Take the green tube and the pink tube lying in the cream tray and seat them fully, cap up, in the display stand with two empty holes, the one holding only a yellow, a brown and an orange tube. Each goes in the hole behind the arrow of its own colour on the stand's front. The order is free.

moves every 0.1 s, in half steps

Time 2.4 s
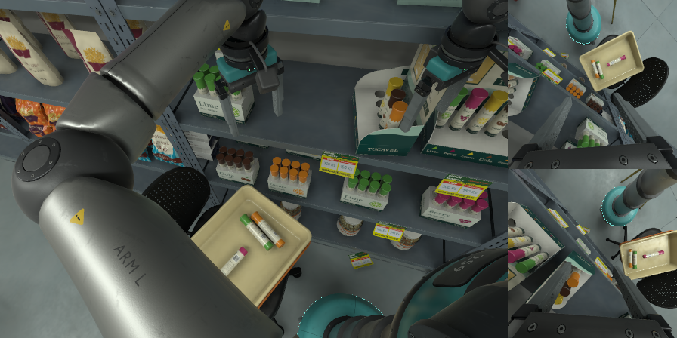C558 R569616349501600499411500454080e632569330 L487602343500600500411500454080e453550286

R500500500500500500467 L500500500500500500467
R498504493498504501500 L496504499500494500500
R494508484493510504500 L492512498498486501500
R487516465483520508500 L483526493498472501500
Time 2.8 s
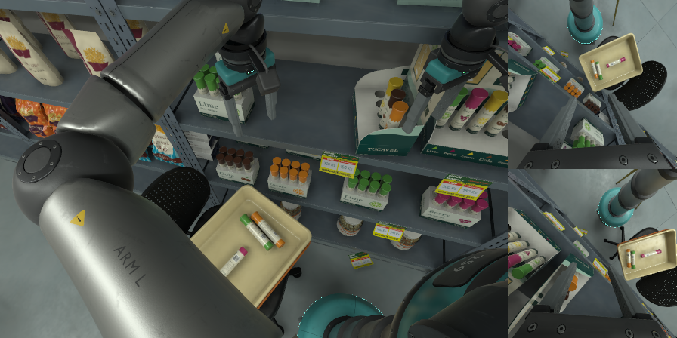C558 R569617348499600497410498457061e632570330 L486603343500600499414499449061e453550286

R480524447475532514500 L475542491496456501500
R471530432469542521500 L466554487493442502500
R466534422465546528500 L463560485493434502500
R462534421467546530500 L461562485492430500500
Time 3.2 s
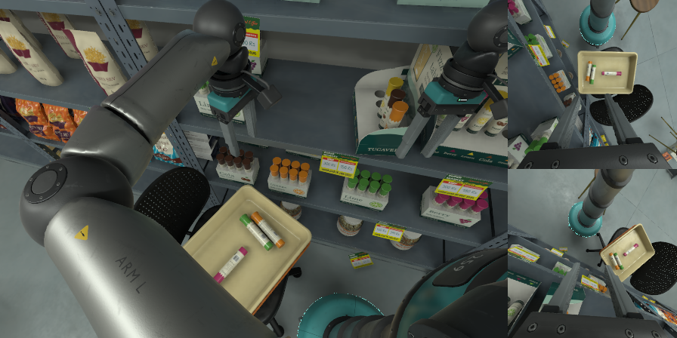C558 R562624331477594476403475493047e638569324 L479616340500600493447494415047e451556283

R460530429470546533500 L461564485492428500500
R459520447472546534500 L461564485492428500500
R459510468473544530500 L463564485492428498500
R460500489476542528500 L464564486493428496500
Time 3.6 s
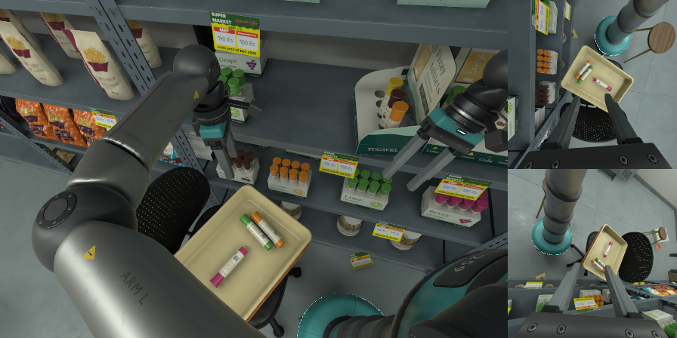C558 R552628321447579470416456533047e645563318 L470630337506599488500488401047e449563279

R457492505476542528500 L464564488493428494500
R456486515477542529500 L465562490495428495500
R458484517481540530500 L470558496497428497500
R458484517485540531500 L478550504499428498500
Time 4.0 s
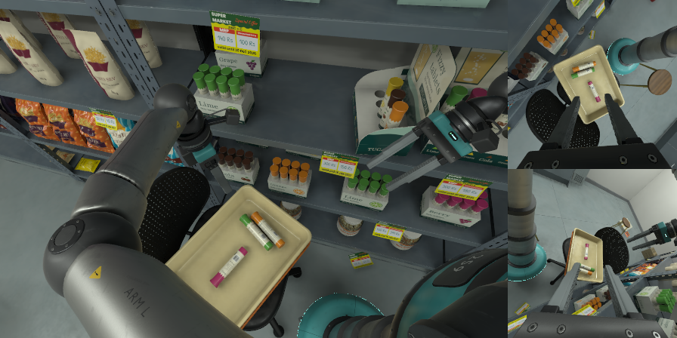C558 R543625324423561480442448563047e647560316 L463644335516598491552484416047e448570275

R459484520489540532500 L486542513502428501500
R459482522493538533500 L495536519503428503500
R459482522497538534500 L499532525503428505500
R461484522501538534500 L501530527503428505500
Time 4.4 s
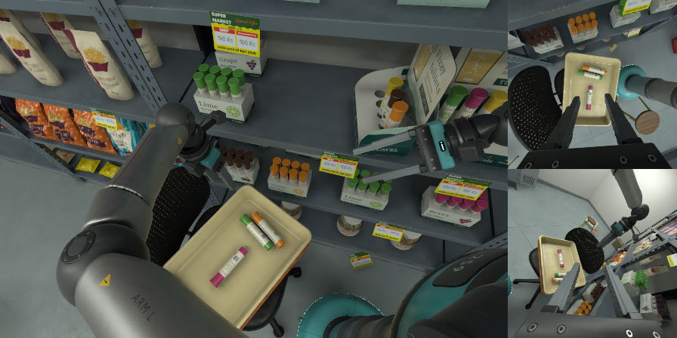C558 R534622328408539502478442578047e648566312 L462652340516599502589487456047e449574273

R464486523504538532500 L501528527501428504500
R467484522508536531500 L501528527501428504500
R469484523512536530500 L501530527500428506500
R466482524513536527500 L499530525498426506500
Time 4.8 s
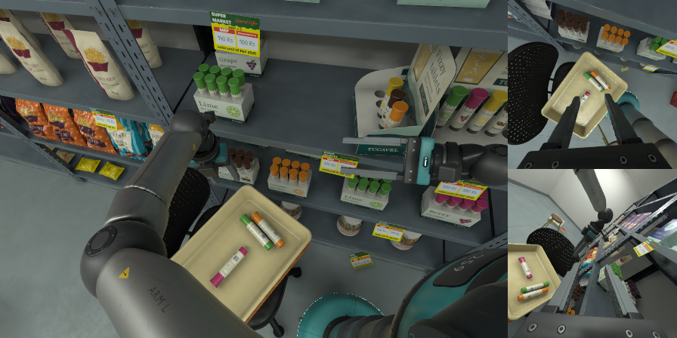C558 R526618334406515530514435575047e645590293 L462658346508599509599491509047e452578276

R464480523512536524500 L499528525498426506500
R455474527505532520500 L500528523498432506500
R443462534493530517500e439552512 L499526518497440503500
R432448541479526515500e438538568 L500520516497452503500
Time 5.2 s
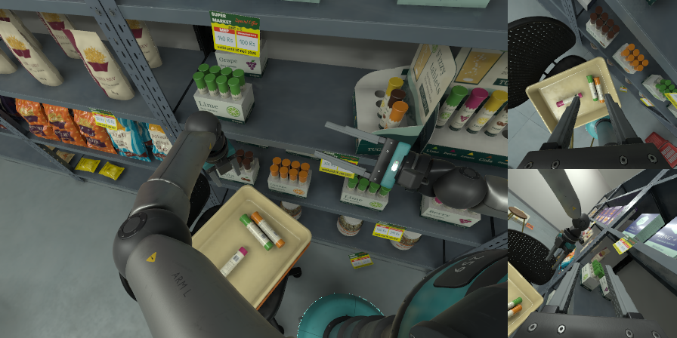C558 R515611341415502553541440568047e631606283 L462664350501600509584495555047e458581281

R426444544468522512500e426532596 L501512513499468502500
R419442544462520510500e402530597 L499506504499484502500
R415440543458518511500e383520600 L498502499500494500500
R413436544457518513500e373500606
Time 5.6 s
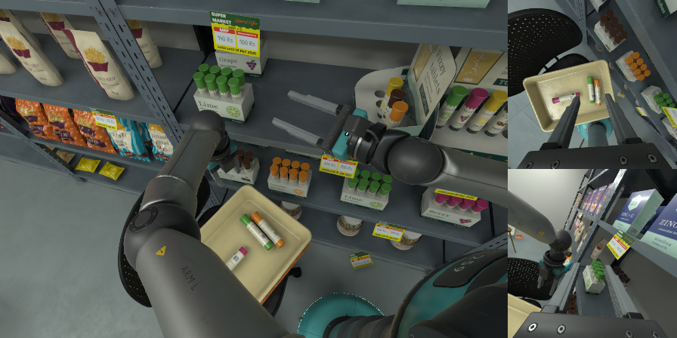C558 R497598350423513563556466575047e610613304 L462665351499600509577495564047e460582283

R414436547457516513500
R419440544459514512500
R428446536464512511500 L502500501
R443456528470510510500
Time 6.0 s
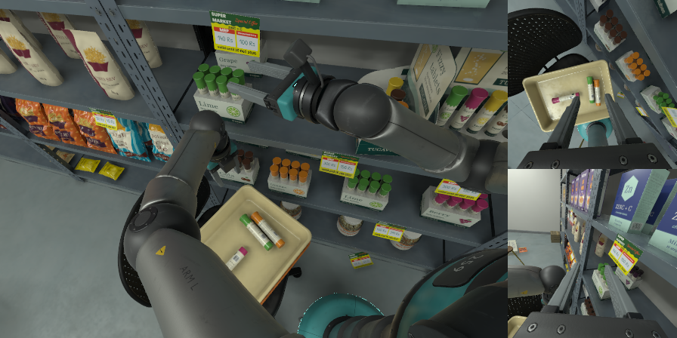C558 R480585359428525565565493575047e581610318 L462665351499600509577495564047e460582283

R461470520479506507500
R480482511491504504500
hold
R499500502499500502500
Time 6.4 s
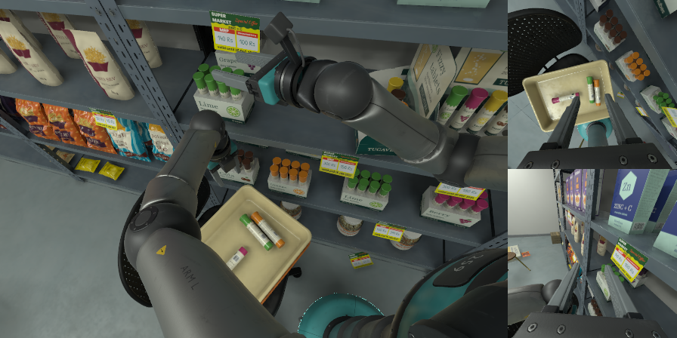C558 R476582361429528565567500574047e571607320 L462665351499600509577495564047e460582283

L500500500
R502500501
R502502501 L498502499
R500508500e499510498 L498508499e498506501
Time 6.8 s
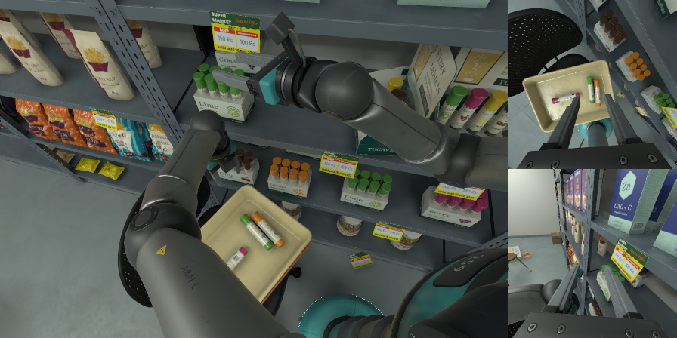C558 R476582361429527565567500574047e572607320 L462666351499600509577495564047e461582283

R500518500e496520499 L500518500e498516501
R500526500e498528499 L500526500e498526499
R500532500e500534500 L500534500e500534500
R500542500e500540500 L500542500e502540501
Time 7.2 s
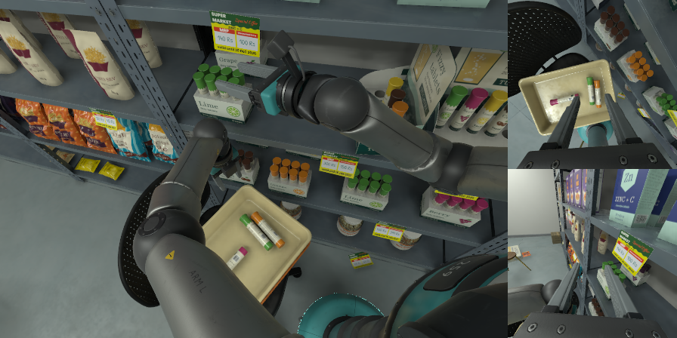C558 R476589361429527565567500574047e572613319 L462672351499600509577495564047e460587283

R500550500e502544499 L500550500e504546501
R500550500e503544497 L500550500e504546501
R500546500e502542499 L500546500e504544501
R500542500e500540500 L500542500e502540501
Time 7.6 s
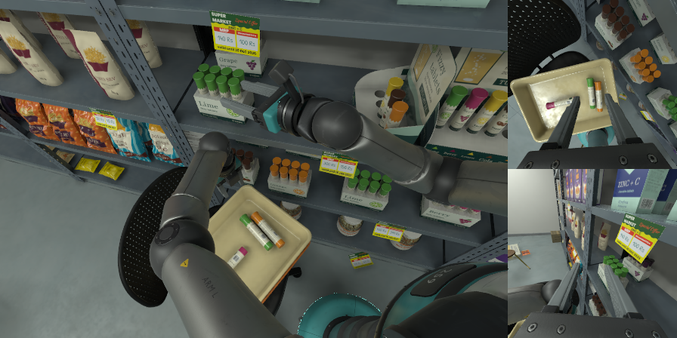C558 R476599361429527565567500574047e572623319 L462682351499600509577495564047e461597283

R500538500e498538501 L502538501e498538499
R500538500e498540501 L499536502e498538499
R500540500e500542500 L500540500e500542500
R500542500e500542500 L500544500e502542501
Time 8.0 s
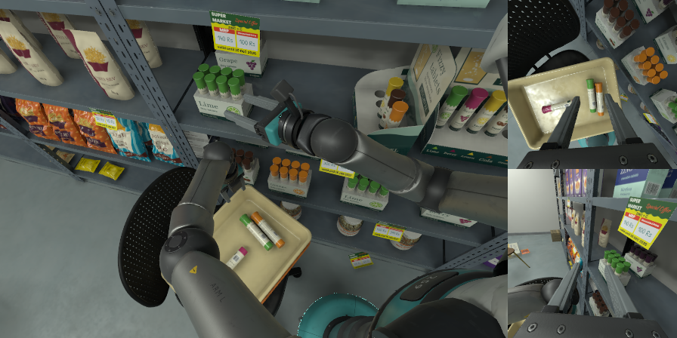C558 R476609361429527565567500574047e572632319 L462692351499600509577495564047e461606283

R500540500e500540500 L500542500e500542500
R500542500e500540500 L500540500e500540500
R500540500e500540500 L500538500e500540500
R500538500e498540501 L500536500e498540499
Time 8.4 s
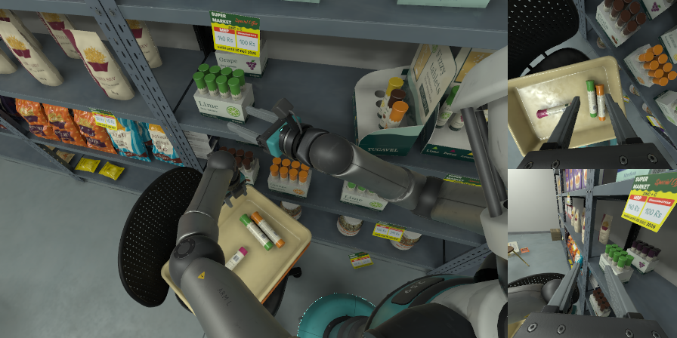C558 R476618361429527565567500574047e572641319 L462701351499600509577495564047e461615283

R500538500e498540501 L500540500e498540499
R500542500e500542500 L500542500e500542500
R500542500e500542500 L500542500e502542501
R500542500e500540500 L500542500e500540500
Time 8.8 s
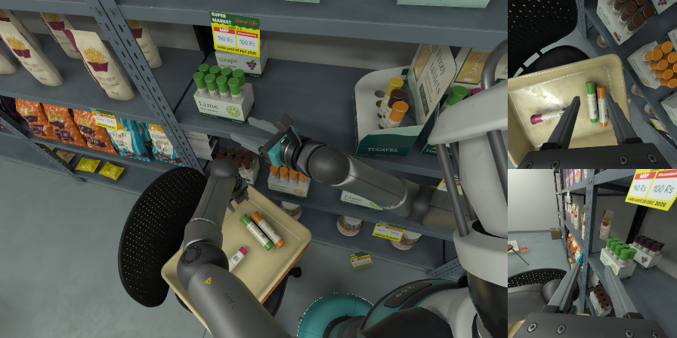C558 R476627361429527565567500574047e572650319 L462710351499600509577495564047e461625283

R500540500e500540500 L500540500e500540500
R500542500e500540500 L500540500e500540500
R500542500e500540500 L500542500e500540500
R500540500e500540500 L500540500e500540500
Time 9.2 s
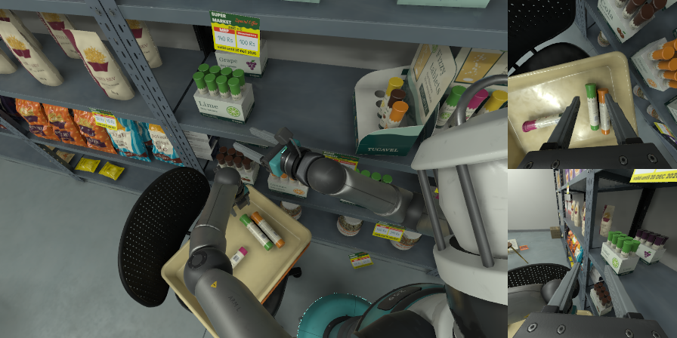C558 R476636361429527565567500574047e572659319 L462720351499600509577495564047e461634283

R500538500e498538499 L500538500e500540500
R500536500e498538499 L500538500e500540500
R500536500e498538501 L500536500e498538499
R500530500e495536505 L500530500e494536498
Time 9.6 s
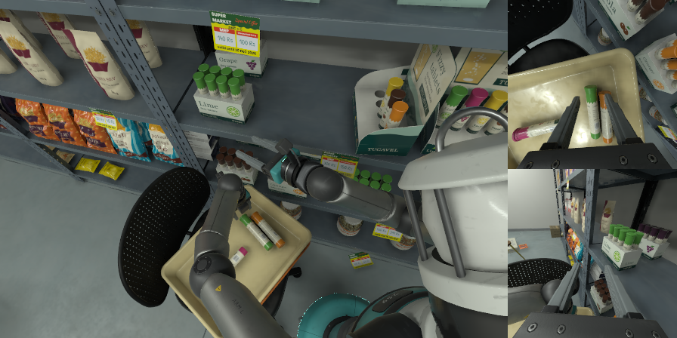C558 R476644361429527565567500574047e572668319 L462728351499600509577495564047e461642283

R500522500e495530505 L500522500e494528498
R500512500e498518501 L500514500e496516499
R500504500
hold
hold
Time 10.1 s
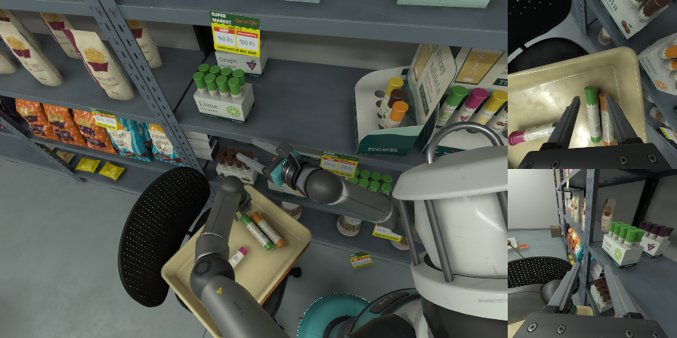C558 R476646361429527565567500574047e571672320 L462730351499600509577495564047e460646283

hold
hold
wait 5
L498512501
L495524503501500502500
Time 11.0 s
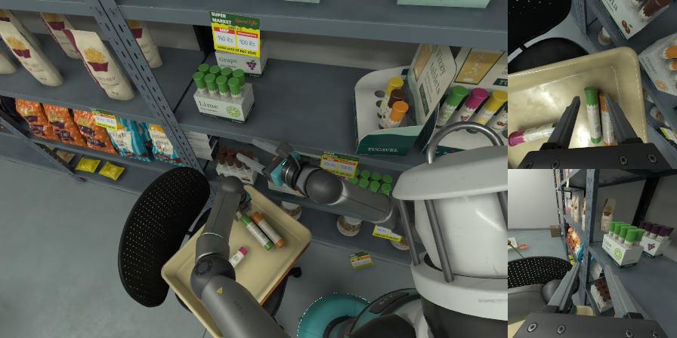C558 R476647361429527565567500574047e571672319 L462730351499600509577495564047e461647283

L495538505503498503500
L494548507503498503500
L494546507
L496536505
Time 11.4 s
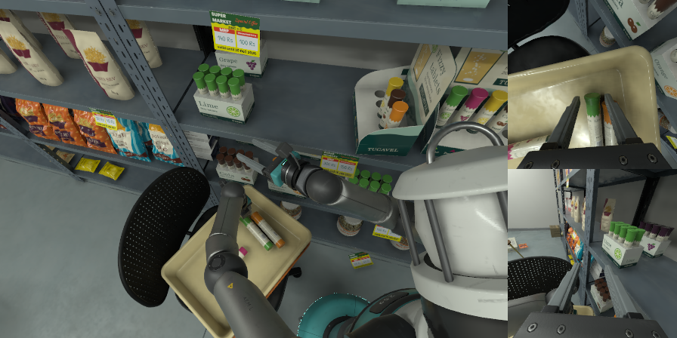C558 R476647361429527565567500574047e571672319 L460739352497599510576496564047e467651286

L497522503
L499512502
L502506501
hold
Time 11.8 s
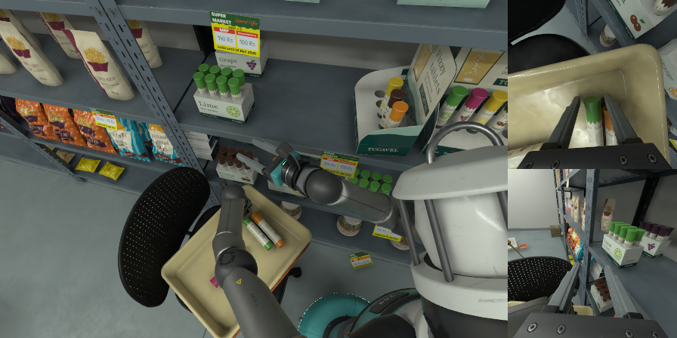C558 R476647361429527565567500574047e571672319 L460743353497599511576496564047e471652288

hold
L498500499500500500494
hold
L500500500500500500494
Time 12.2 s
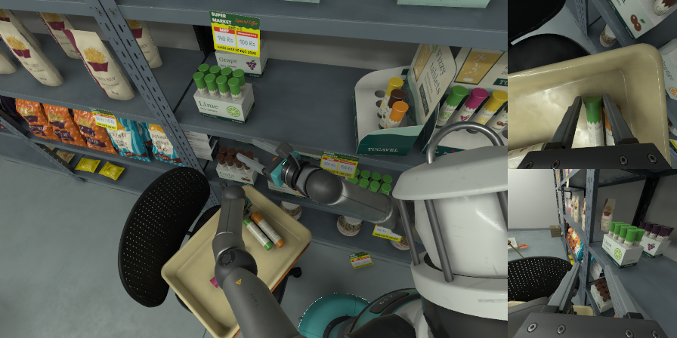C558 R476647361429527565567500574047e571672319 L460743353497599511576496564038e471652288

L500500500500500500494
L500500500500500500494
L500500500500500500494
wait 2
L500498500500500500494
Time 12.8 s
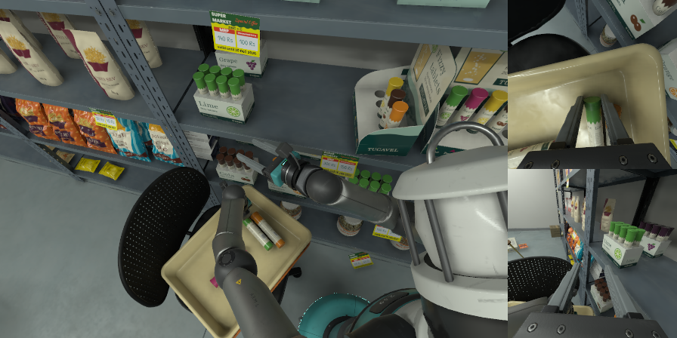C558 R476647361429527565567500574047e571672319 L460743353497599511577496564033e471652288

L500486500
L500470500
L498448501
L498434499500500500500
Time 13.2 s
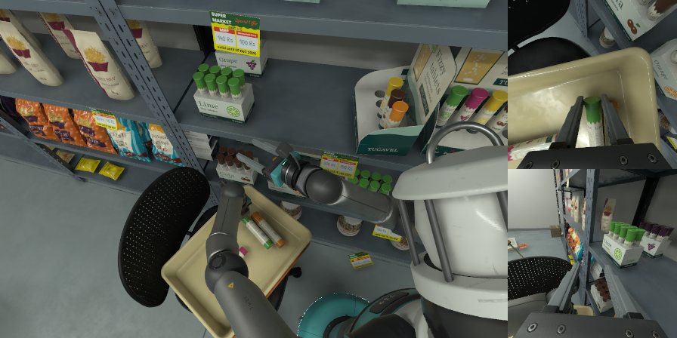C558 R476647361429527565567500574047e571672319 L460739353497599511577496564033e465649285

L501442498
L501462498
L502482501
L499494502
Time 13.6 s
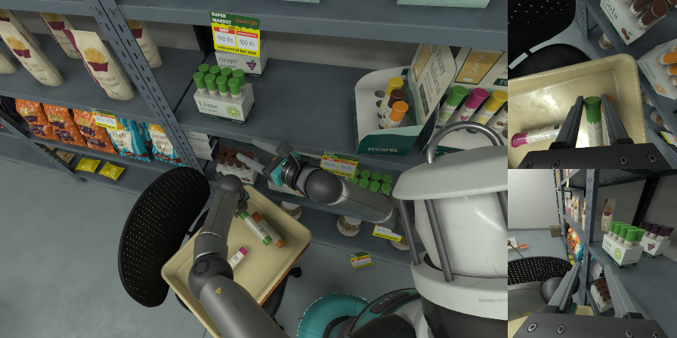C558 R476647361429527565567500574047e571672319 L460728353497599511576496564033e460645283

hold
hold
L497488503502506501500
L493472510505516504500
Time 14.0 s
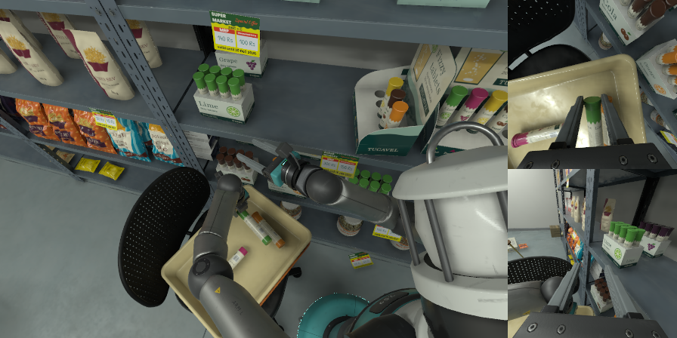C558 R476647361429527565567500574047e571672319 L460727353497599512578495563033e459645283

L486450519510530507500
L484430527516540509500
L480412534521550508500
L479400538523558508500
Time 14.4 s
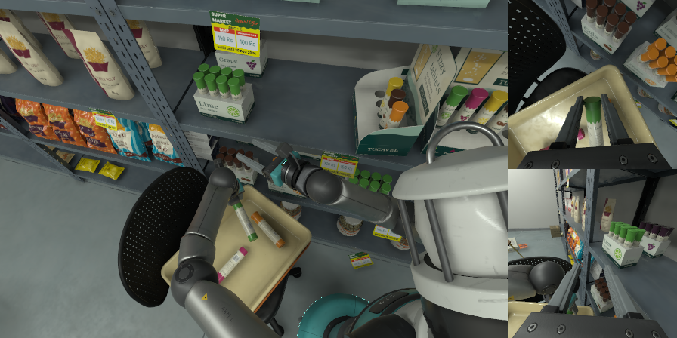C558 R476647361429527565567500574047e571672319 L456713359496597524593495537033e452638279

L479394540526562505500
L481394538527560501500
L488400534532556498500
L498406531536552498500
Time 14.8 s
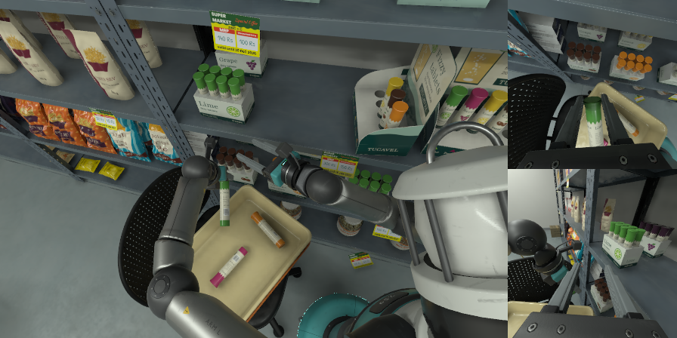C558 R476647361429527565567500574047e571672319 L452690367509589544599494492033e446631274

L508416523543546493500
L518422517549540489500
L523428513552536483500
L526428509553534480500
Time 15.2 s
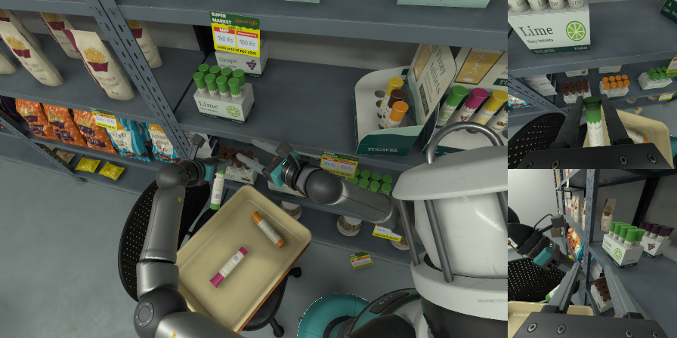C558 R476647361429527565567500574047e571672319 L456672372533567566591495459033e442633265

L529428506553534475500
L528428504552534471500
L529428502550534468500
L529426500547534465500
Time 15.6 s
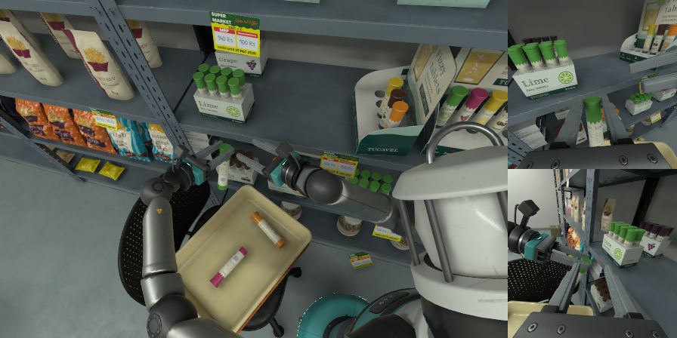C558 R476647361429527565567500574047e571672319 L461658373558534574579497439033e445643264

L526432497541530466500
L521442498533526470500
L515460498522518479500
L511474499514512487500
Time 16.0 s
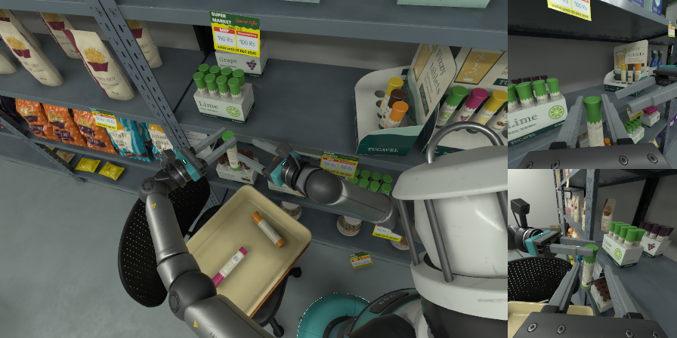C558 R476647361429527565567500574047e571672319 L466644372577496563563499422033e452644275

L504488499506506493500
L500496500502502499500
hold
hold
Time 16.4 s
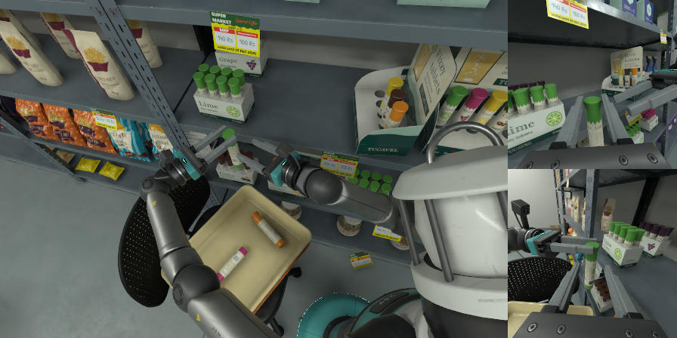C558 R476647361429527565567500574047e571672319 L467642372579491561561500421033e454643278

L502500501
hold
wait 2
R490504508
R478508519
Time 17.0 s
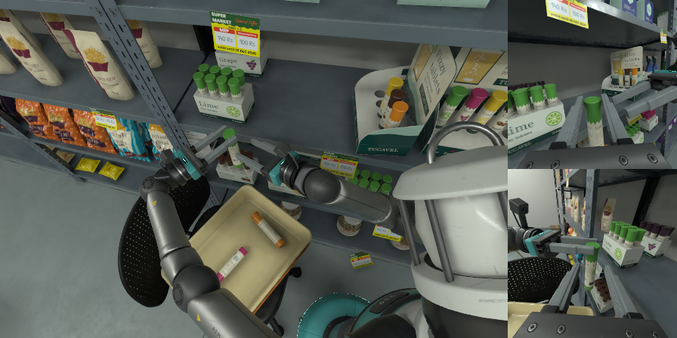C558 R474647362429527565567500574047e571672320 L467642372579491561561500421033e454643278

R463512529
R454516537
R459514534
R468512526
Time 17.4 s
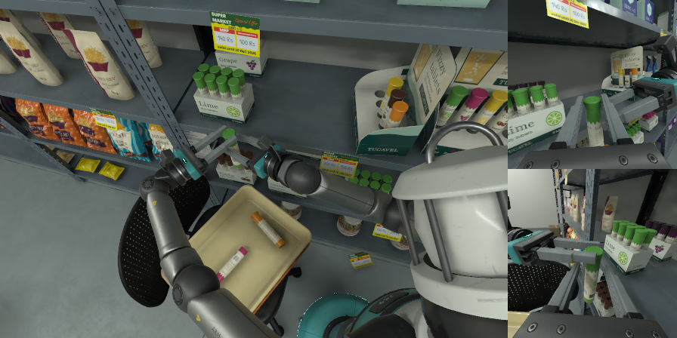C558 R465650370429527565567500574047e566669322 L467642372579492561561500421033e454643278

R479508517
R487504511
hold
hold
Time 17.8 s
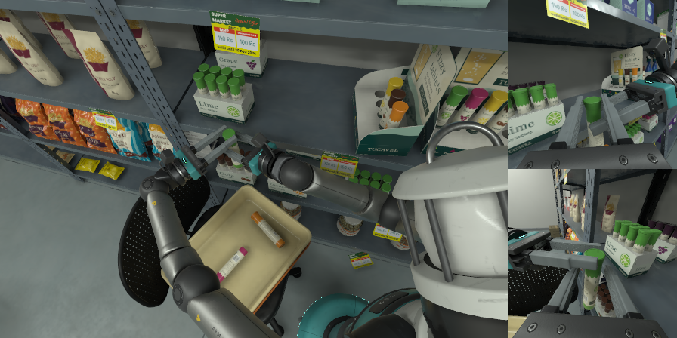C558 R463651372429527565567500574047e564667322 L467642372579491561561500421033e454643278

hold
R502502501501500498494
hold
R500500500500500500500
R500500500500500500494
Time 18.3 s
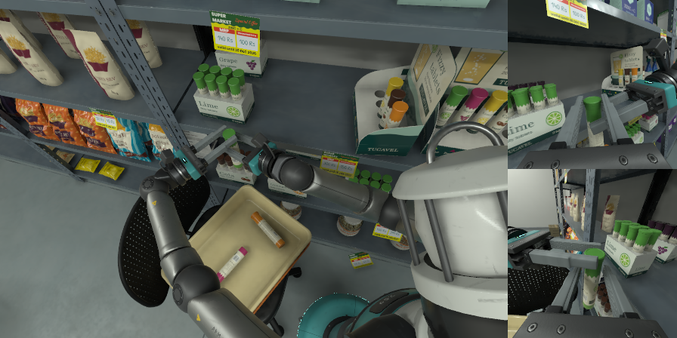C558 R463651372429528565567500574041e564667322 L467642372579491561561500421033e454643278

hold
R500500500500500500494
hold
R499500498500500500494
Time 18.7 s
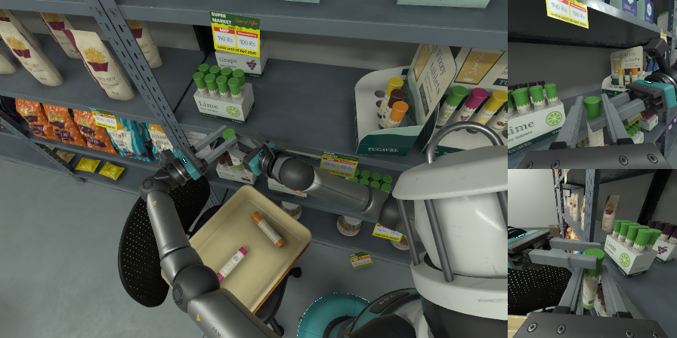C558 R463651372429528565567500574029e564667322 L467642372579492561561500421033e454643278

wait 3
R500500500
hold
hold
L500500500500500500514
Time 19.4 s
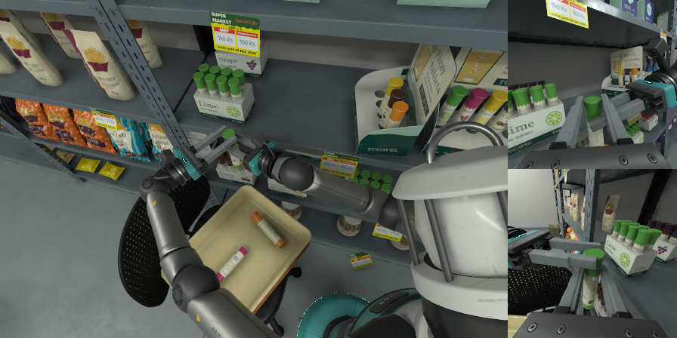C558 R463651372429528565567500574029e564667322 L467642372579492561561500421033e453643278

hold
hold
hold
hold
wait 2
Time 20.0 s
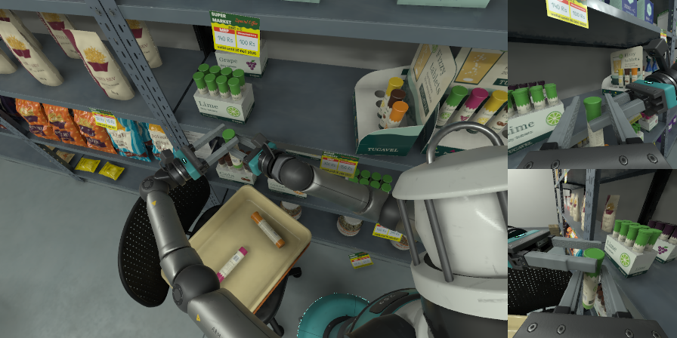C558 R463651372429528565567500574029e564667322 L467642372579492561561500421047e453643278

hold
L499500498
L493500494
R506496502499504502500e496506491 L485502486
R515494504499510504500 L477504477
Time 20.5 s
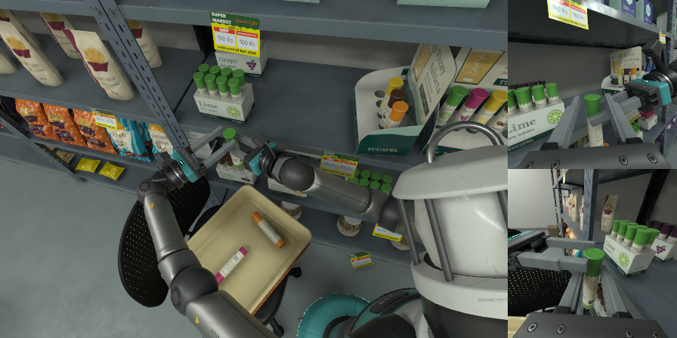C558 R464651372430527566569501573029e563667322 L464642370579492561561500421047e453643277

R533486507500522506500 L472504474
R554476515503538511500 L472502474
R575468521504550516500 L477502477
R591464523503558518500e476518458 L484502483
